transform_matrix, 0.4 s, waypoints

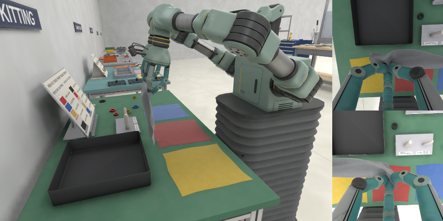R 557 -67 290, 26 0 -97, -49 -86 -13, 2, tips 0 -7 145, 15 7 143, 2 3 144. L 563 86 290, 26 0 -97, 47 -87 13, 1, tips 0 9 145, 8 -5 142, -7 -3 144. Base. Camera 660 796 481, -19 -91 -37, -97 22 -5
right matrix: 0.834 -0.489 0.256 0.557 -0.505 -0.863 -0.005 -0.067 0.223 -0.125 -0.967 0.290; gripper: 0.002; thumb: 0.000 -0.007 0.145; index: 0.015 0.007 0.143; middle: 0.002 0.003 0.144
left matrix: 0.842 0.475 0.256 0.563 0.492 -0.870 -0.004 0.086 0.221 0.130 -0.967 0.290; gripper: 0.001; thumb: 0.000 0.009 0.145; index: 0.008 -0.005 0.142; middle: -0.007 -0.003 0.144
base: 0.000 0.000 0.000

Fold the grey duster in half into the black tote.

right matrix: 0.836 -0.490 0.248 0.557 -0.506 -0.863 -0.001 -0.069 0.215 -0.124 -0.969 0.290; thumb: 0.000 0.004 0.138; index: 0.003 0.002 0.136; middle: 0.016 -0.009 0.131
left matrix: 0.845 0.477 0.242 0.563 0.492 -0.871 0.001 0.084 0.211 0.118 -0.970 0.290; gripper: 0.000; thumb: 0.000 -0.003 0.138; index: -0.004 0.002 0.135; middle: 0.008 0.004 0.134
base: 0.010 0.065 -0.003
